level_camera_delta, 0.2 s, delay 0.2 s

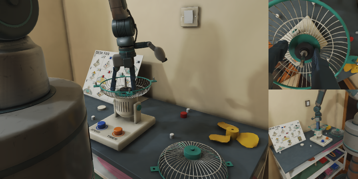R -22 283 826, 8 100 -1, 100 -8 -2, 70. Base. Camera 464, -1 33 94, 100 4 0

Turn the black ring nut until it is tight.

R504499503500485500500 B500500500
